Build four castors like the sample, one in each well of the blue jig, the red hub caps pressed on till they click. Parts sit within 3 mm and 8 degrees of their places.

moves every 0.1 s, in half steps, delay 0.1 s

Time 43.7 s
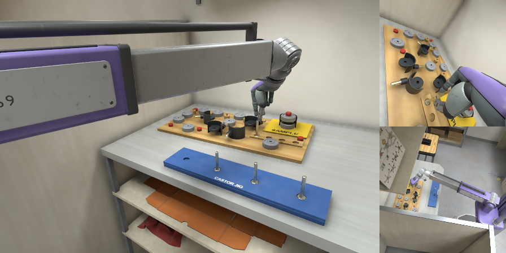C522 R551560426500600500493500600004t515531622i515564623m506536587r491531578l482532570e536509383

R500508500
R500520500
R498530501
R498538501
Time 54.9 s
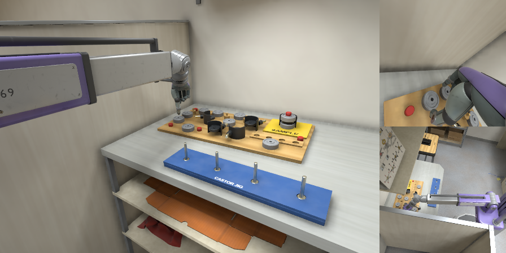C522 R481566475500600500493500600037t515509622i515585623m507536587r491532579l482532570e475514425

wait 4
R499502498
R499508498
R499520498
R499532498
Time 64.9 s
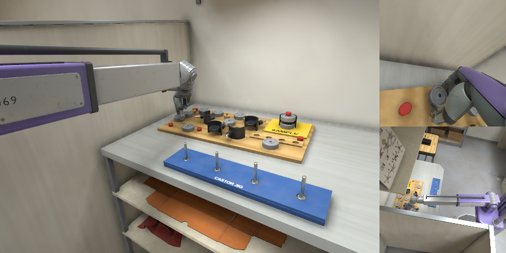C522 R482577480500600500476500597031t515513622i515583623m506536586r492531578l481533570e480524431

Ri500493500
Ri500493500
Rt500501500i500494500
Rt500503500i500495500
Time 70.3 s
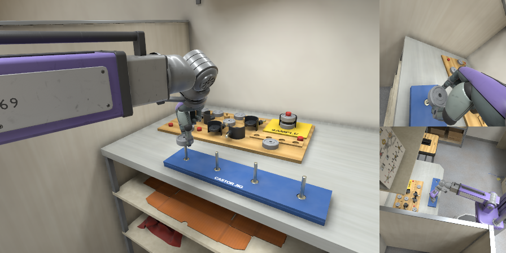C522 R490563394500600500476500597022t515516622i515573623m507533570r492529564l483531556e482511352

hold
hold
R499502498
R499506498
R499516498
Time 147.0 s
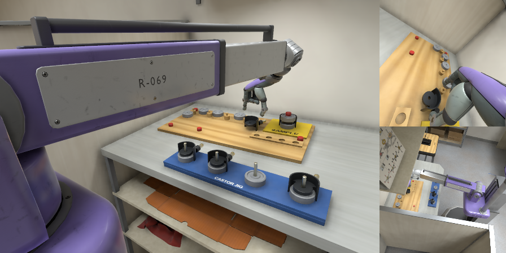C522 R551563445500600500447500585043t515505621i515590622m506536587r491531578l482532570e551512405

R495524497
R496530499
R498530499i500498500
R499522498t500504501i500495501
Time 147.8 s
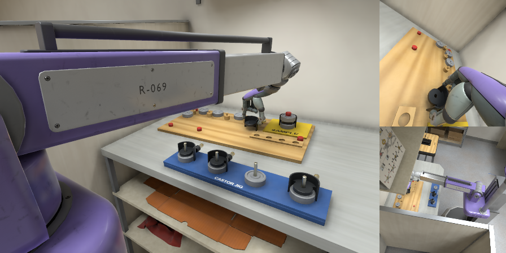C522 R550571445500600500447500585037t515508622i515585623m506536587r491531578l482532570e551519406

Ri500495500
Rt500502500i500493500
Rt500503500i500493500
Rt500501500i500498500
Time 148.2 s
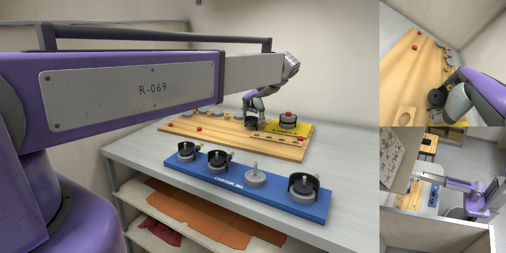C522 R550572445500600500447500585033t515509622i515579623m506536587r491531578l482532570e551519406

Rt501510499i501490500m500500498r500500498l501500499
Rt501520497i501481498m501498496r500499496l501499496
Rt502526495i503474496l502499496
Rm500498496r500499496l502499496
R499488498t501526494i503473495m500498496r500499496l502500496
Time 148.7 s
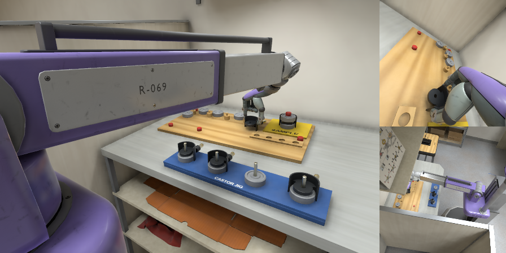C522 R550571445500600500447500585029t515511622i515578623m507534583r491530575l483531567e551519406

R499472498m500498496r500499496l501499496
R498448492500498500500t502526494m500499496r500499496l501499496
R495430483m500499496r500499496l501499496
R490432455500494500500m500499496r500499496
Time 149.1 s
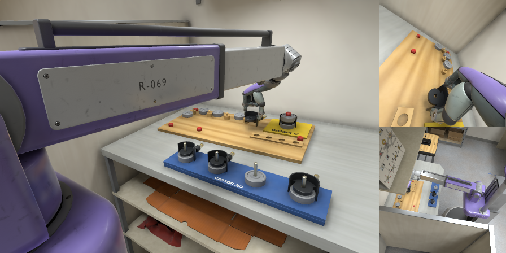C522 R550563444500600500446500584028t515512622i515578623m507533578r492529571l484530561e551512404

R480452418500488500500m500499496r500499496l500500497
R473476385500484500500t501525494m500499496r500499496
R469490368500482500500
R467496360500482500500m500500497r500500496l500501499
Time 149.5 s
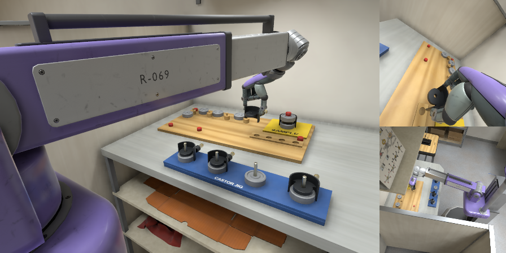C522 R546557427500600500440500580027t515512623i515578623m507531574r492528567l483530558e548506393

R466498356498482501500
R466500358498480501500
R467500360498480501500m500501498r500501497
R467500360498480501500
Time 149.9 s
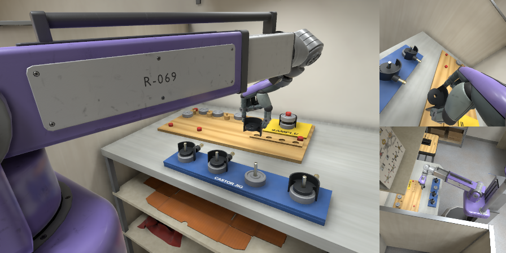C522 R539556399501600501430500571028t515512623i515578623m507532572r492528565l483531557e542506369

R469500370498482501500
R474500389499484502500
R478500411499488502500
R486500442498492501500
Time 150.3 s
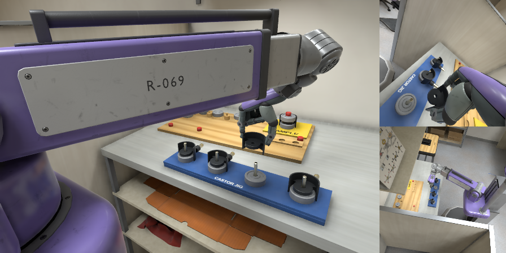C522 R533556373500600501422499562028t515512623i515578623m507532570r492529564l483531556e535506345

R493500467
R498500486
R499498496498498501500
R499498498
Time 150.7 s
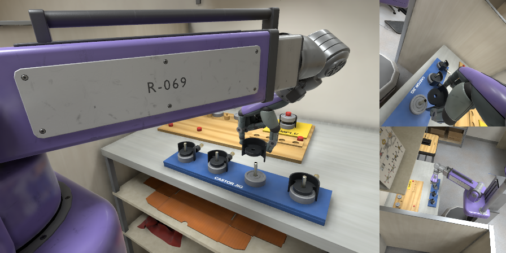C522 R532557368500600500420500561028t515512623i515578623m507532570r492529564l483531556e534506342

Rt500525494i504472495
hold
hold
hold
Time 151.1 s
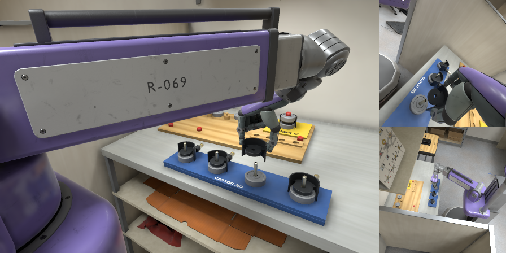C522 R532556368500600500420500560028t514512622i516578623m507532570r492529564l483531556e534506343

R500500500
hold
R500500500
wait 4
Rt503525494
hold
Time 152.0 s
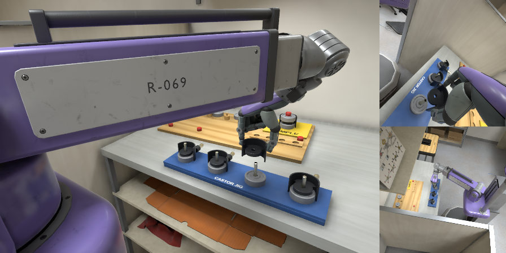C522 R532557368500600500420500560028t514512622i516578623m507532570r492529564l483531556e534506343

hold
R500504494
R503508487500502500500
R503512481
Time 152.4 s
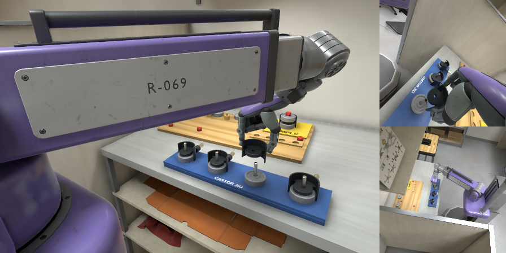C522 R532558367500600500420500561028t515512622i516578623m507532570r492529564l483531556e534507342

R503512481500504500500
R502510485
R500506492
R501506496
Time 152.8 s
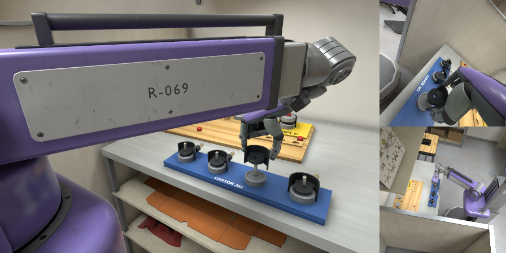C522 R533560364500600500422500562028t515512622i516578623m507532570r492529564l483531556e534509339

R500506500
R500506500
R500506500
hold
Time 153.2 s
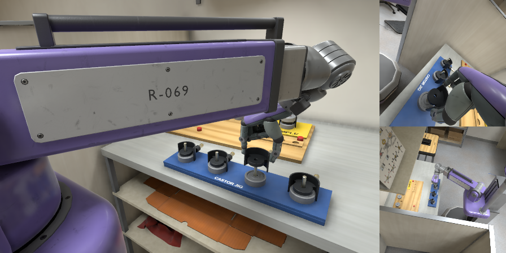C522 R533561364500600500422500562028t515512622i516578623m507532570r492529564l483531556e534510339

hold
Rt503525494i502473495
hold
hold
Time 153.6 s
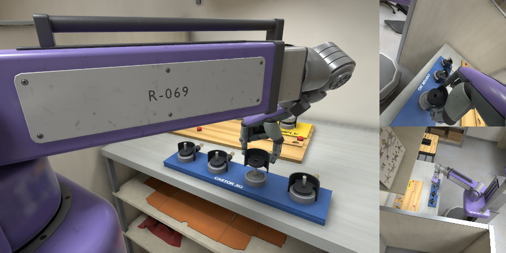C522 R533562364500600500422500562028t516512623i515578623m507532570r492529564l483531556e534510339

R499502498
R499508498
R500518500
R500524500
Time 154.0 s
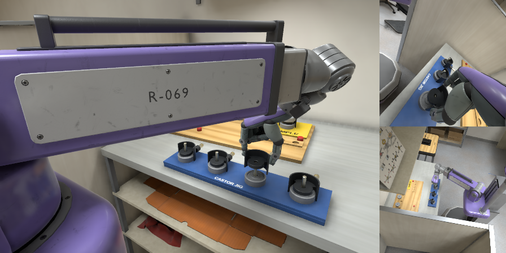C522 R533563364500600500422500562028t516512623i515578623m507532570r492529564l483531556e534511339

R499528498
R499528498t501519496i502479497r500500499
R499522498t500507500i500493500l501500500
R500512500t500499500i500501500r499500500l499500500
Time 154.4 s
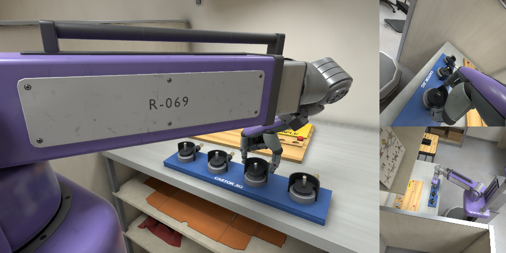C522 R533569364500600500422500562029t516512623i514578623m507532570r492529564l483531556e534516339

R500504500r499500500l499500500
Rr500500499l500500501
Rt500499500i501500500r501500500l501500500
Rt500497500i500502500
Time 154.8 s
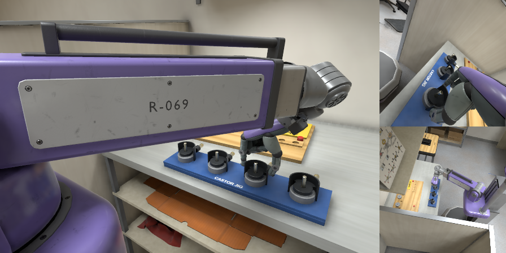C522 R533570364500600500422500562031t516510623i515580623m507532570r492529564l482531556e534517339

Rt500494499i501508499m500501505r500500503l500500502
Rt499493499i500510499m500502509l500499506
Rt499497499i500507499m500502509r499501509l500500510
Rt499500500i500503500m500503509l500501510
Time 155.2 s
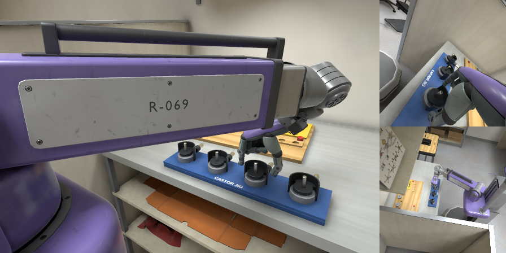C522 R533570364500600500422500562042t516504622i515588622m507534576r492529567l482531559e534517339

Rt500502500m499502507
R499498498t500501500i500496500m499502507r499502506l500502506
R499488498t500503500i500497500
R500474500r500501502
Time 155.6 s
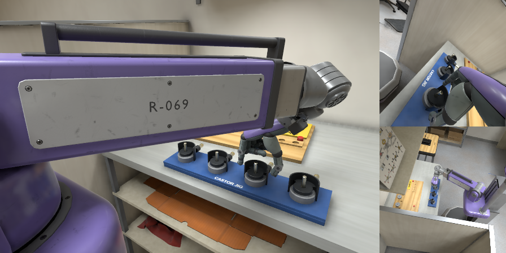C522 R533569364500600500422500562041t515505622i515587622m506536586r491531578l482532569e534516339

R500464500t500504500i500499500
R499464504
R502476522500508500500
R505490548500516500500
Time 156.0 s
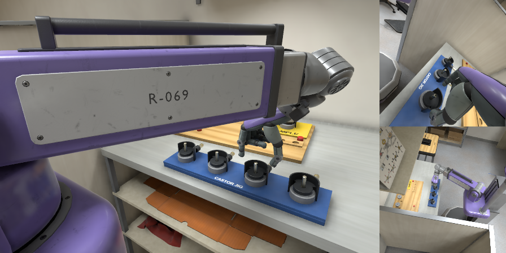C522 R533563366500600500423500563038t515509622i515586622m506537586r491531578l482532570e534511340

R508498585500526500500
R512498615500536500500
R515498635502542499500
R516498637502544499500
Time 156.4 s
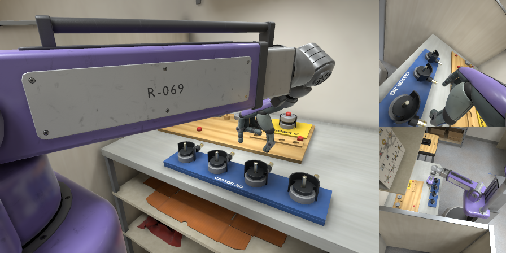C522 R535563387500600499439501579037t515509622i515586622m506537586r491531578l482532570e534511354

R514498639502544499500
R515498641502544499500
R514498637504544499500
R514500637504544499500
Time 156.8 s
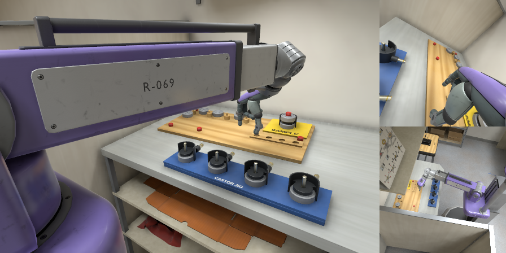C522 R539563415500600499465501594037t515509622i515586622m506537586r491531578l482532570e533511374

R514502639504544499500
R516502638504544499500
R516504638501544498500
R514506637501544498500
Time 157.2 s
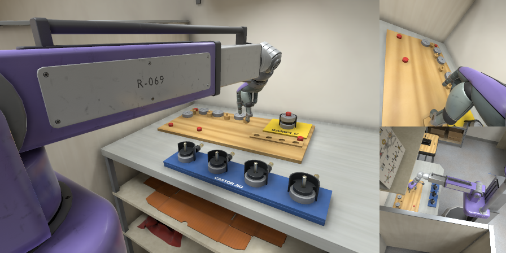C522 R542563443499600499495501600037t515509622i515586622m506537586r491531578l482532570e531512397

R512508631504542499500
R514510621504538499500
R511508596501530498500
R507506573501524498500
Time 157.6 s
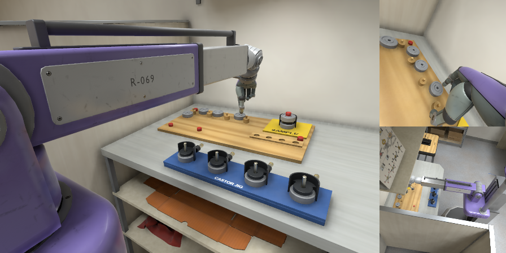C522 R544566467499600499521501598037t515509622i515586622m506537586r491531578l482532570e528514419

R505502542
R503502520502508499500
R502500506
hold
